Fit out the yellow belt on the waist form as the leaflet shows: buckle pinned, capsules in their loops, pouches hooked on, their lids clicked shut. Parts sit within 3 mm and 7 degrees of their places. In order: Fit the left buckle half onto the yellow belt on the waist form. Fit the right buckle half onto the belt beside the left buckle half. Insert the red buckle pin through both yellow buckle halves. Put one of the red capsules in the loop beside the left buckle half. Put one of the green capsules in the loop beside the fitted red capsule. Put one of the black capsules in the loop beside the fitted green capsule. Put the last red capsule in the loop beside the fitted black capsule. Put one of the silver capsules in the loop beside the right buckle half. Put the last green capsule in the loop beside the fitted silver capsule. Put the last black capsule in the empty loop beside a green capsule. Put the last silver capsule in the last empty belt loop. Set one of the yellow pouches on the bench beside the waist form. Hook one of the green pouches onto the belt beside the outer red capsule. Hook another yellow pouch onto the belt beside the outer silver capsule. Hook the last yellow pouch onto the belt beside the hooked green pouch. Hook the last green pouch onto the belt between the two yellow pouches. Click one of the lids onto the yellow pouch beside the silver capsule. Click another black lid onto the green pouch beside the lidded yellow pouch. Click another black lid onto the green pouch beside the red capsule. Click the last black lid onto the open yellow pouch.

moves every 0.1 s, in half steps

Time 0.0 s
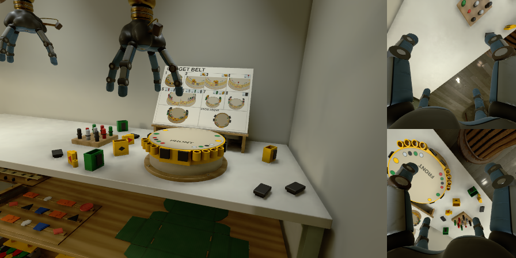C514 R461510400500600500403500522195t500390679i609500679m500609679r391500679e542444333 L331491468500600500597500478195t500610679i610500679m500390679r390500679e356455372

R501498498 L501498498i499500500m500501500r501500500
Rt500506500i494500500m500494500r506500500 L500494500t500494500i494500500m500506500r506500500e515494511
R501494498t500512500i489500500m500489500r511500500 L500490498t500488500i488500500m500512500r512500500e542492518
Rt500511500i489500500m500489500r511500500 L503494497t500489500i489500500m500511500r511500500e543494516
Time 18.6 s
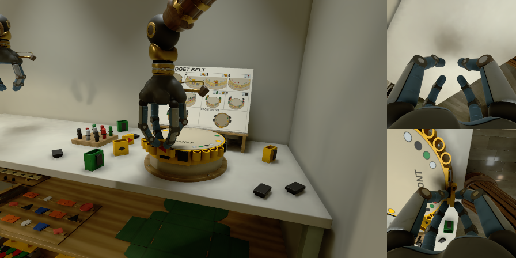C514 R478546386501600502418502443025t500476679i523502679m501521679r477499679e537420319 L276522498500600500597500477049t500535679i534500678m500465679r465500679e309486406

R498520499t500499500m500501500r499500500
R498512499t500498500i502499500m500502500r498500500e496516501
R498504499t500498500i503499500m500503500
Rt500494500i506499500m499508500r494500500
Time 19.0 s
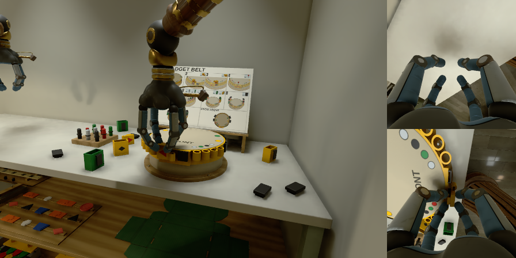C514 R478548386501600502418502443029t500475679i525502679m501523679r476499679e536422319 L276522498500600500597500477049t500535679i534500678m500465679r465500679e309487406

Rt500490500i510498500m499510500r489501500
Rt500489500i507499500r488501500
Rt500491501r489501501
Rt500494501i501500500
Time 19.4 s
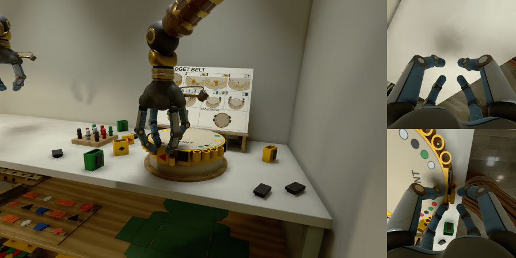C514 R478548386501600502418502443047t500465678i533500679m500532679r466500678e536423319 L276522499500600500597500477049t500535679i534500678m500465679r465500679e309487406

R498492501t500499500i497500499m500498499r499500500
R493482506500498500500t500506499i491500497m500492497r508500498
R483474521500492500500t500512496i485500493m500485494r516500494
R471472539499484498500t500512495i485500492m500485493r517500493
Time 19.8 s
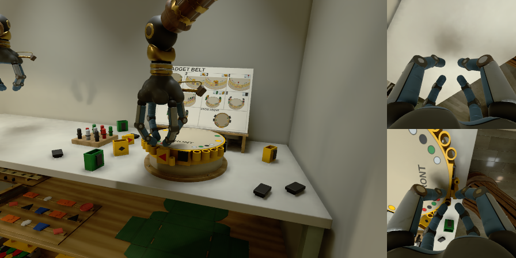C514 R476544390501600502420502439031t500472676i522500674m500522674r475500675e537421322 L276522498500600500597500477049t500535679i534500678m500465679r465500679e309487406

R456478559499478498500t500497502i507500503m500506503r495500503
R445486574500472500500t500493504i513500506m500513506
R439492584498468501500
R438492587498468501500
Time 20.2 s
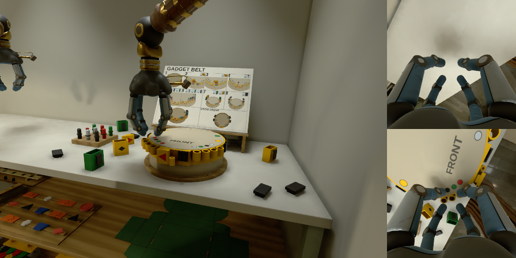C514 R464542407501600501436501423045t500467679i532500678m500532679r468500679e534421344 L276522499500600500597500477049t500535679i534500678m500465679r465500679e309487406

R437494585500468500500
R437494585502468499500m500501500
R437494585500468500500
R437494585500466500500
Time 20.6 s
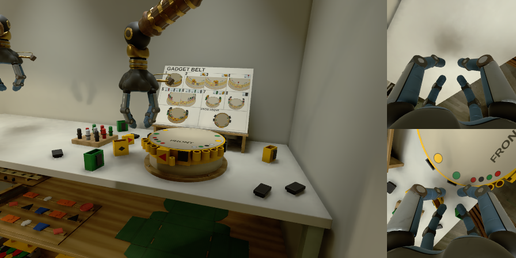C514 R451541427501600500457500410046t500467679i532500679m500533679r467500679e525421368 L276522499500600500597500477049t500535679i534500678m500465679r465500679e309487406

R440498588501466502500
R445504589501468502500
R449512588502468499500
R451518587502468499500
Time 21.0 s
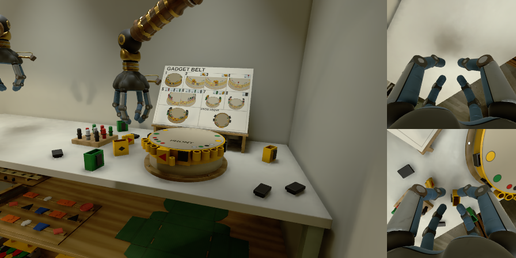C514 R438543447501600500481500402046t500467679i532500679m500533679r467500679e511422388 L276522499500600500597500477049t500535679i534500678m500465679r465500679e309487406

R456524584502470501500
R461526579502472501500
R472528559502478499500
R482528540502486499500
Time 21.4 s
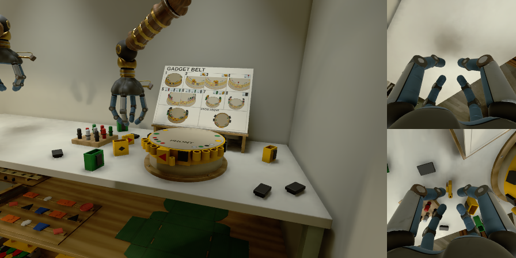C514 R430549463500600499501499400046t500467679i532500679m500533679r467500679e497426400 L276522499500600500597500477049t500535679i534500678m500465679r465500679e309487406

R492522519502492499500
R499514504
R501508498
hold
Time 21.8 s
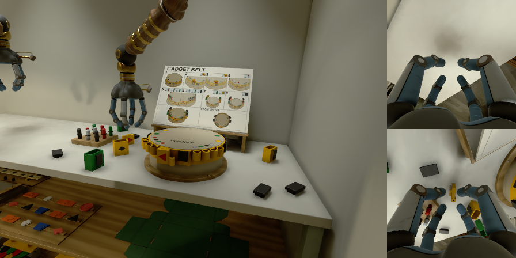C514 R430553465501600500503499400046t500467679i532500679m500533679r467500679e494428402 L276522499500600500597500477049t500535679i534500678m500465679r465500679e309487406

R501498498
hold
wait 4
R503498495
hold
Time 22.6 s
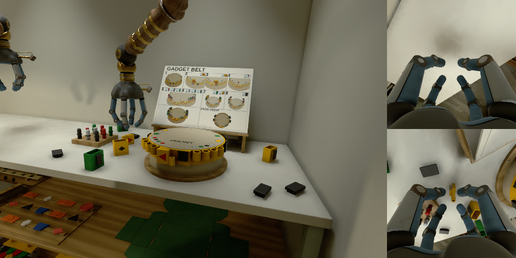C514 R430552465501600500503500400046t500467679i532500679m500533679r467500679e494428402 L276522499500600500597500477049t500535679i534500678m500465679r465500679e309487406

hold
hold
R501504498500502500500
R501512498501504502500
R503520497501506502500
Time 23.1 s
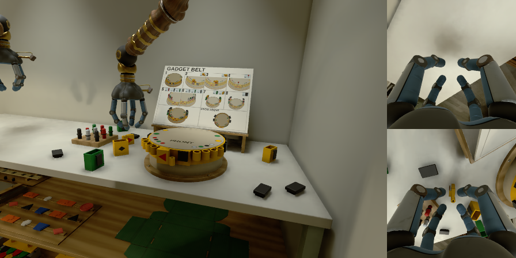C514 R430554464500600500501500400046t500467679i532500679m500533679r467500679e494430401 L276522499500600500597500477049t500535679i534500678m500465679r465500679e309487406

R503528497502506499500e488516501
R503532495502506499500
R501532496
R501528498500502500500
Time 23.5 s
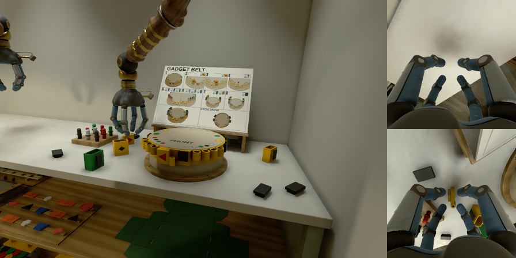C514 R431561464500600500497500400046t500467679i532500679m500533679r467500679e492434401 L276522499500600500597500477049t500535679i534500678m500465679r465500679e309487406

R501522498t500503500i498500500m500497500r503500500
R499514496t500505500i495500500m500495500r505500500
R499508498t500505500m500495500r505500500
Rt500505500i495500500m500494500r505500500
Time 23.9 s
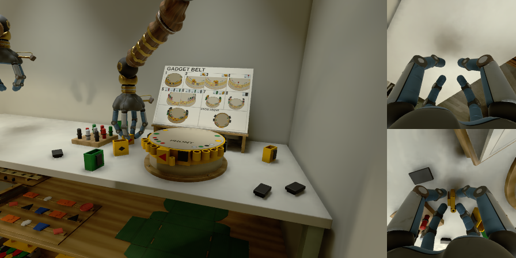C514 R431565464500600500497500400038t500471679i529500679m500529679r471500679e491436401 L276522499500600500597500477049t500535679i534500678m500465679r465500679e309487406

Rt500505500i495500500m500494500r505500500
Rt500505500i495500500m500494500r505500500
Rt500505500i495500500m500494500r506500500
Rt500505500i495500500m500499499r500500499
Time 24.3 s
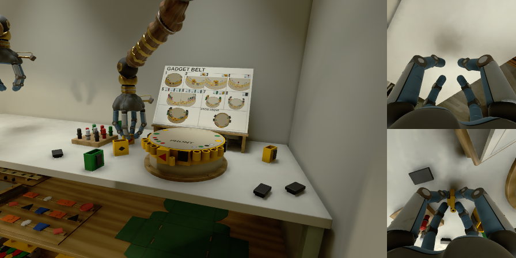C514 R431565464500600500497500400026t500477679i524500679m501524680r475500680e491436401 L276522499500600500597500477049t500535679i534500678m500465679r465500679e309487406

Rt500501500i499500500m499497499r503500499
Rt500505497i493500496m499490495r510500495
Rt500509494i487499492m499484492r517500492
Rt500509495i488499493r515501493
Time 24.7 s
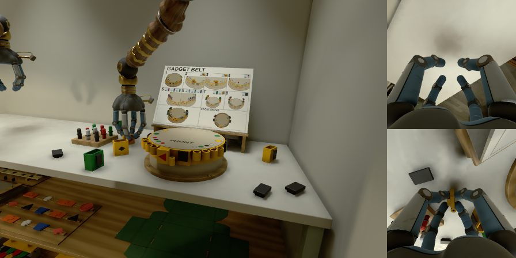C514 R431565464500600500497500400024t500479679i522501678m501522679r476499679e491436401 L276522499500600500597500477049t500535679i534500678m500465679r465500679e309487406

Ri491499496m497487494
R501496498i494499497m495488494
R501488496r514500493
R502476493500502500500
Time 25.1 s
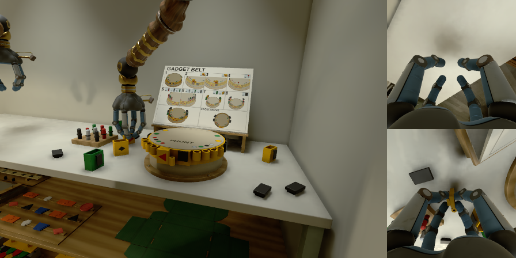C514 R431564464500600500497500400022t500479678i519501677m503521679r476500679e491436401 L276522499500600500597500477049t500535679i534500678m500465679r465500679e309487406

R512460484500506500500
R523448471500510500500i494499497m494488494e538468486
R535444454500516500500i493499497m494487494r515500493e554462471
R546444438500522500500t500510494i491498496m493485492r517500491e563466457
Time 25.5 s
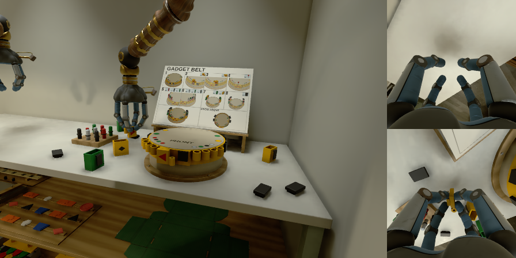C514 R435554458500600501489501401022t500479678i519501677m502521679r476500679e500429396 L275522499500600500597500477049t500535679i534500678m500465679r465500679e309487406

R552446431498526501500t500512494i490498495m493483491r519501490e568468445
R555448428498526501500i489498495e565468442
R555450428498526501500t500512494i490498495m493483491r520501490
R555450428498526501500
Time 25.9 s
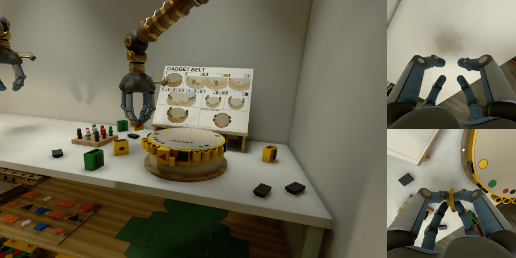C514 R447542443500600501470501405022t500479678i518501677m502521679r476499679e516421382 L276522498500600500597500477049t500535679i534500678m500465679r465500679e309487406

R555452428498528501500
R557452427498528501500
R556460423498526501500
R556470423498526501500t500512493i491497495m492483490r521501488
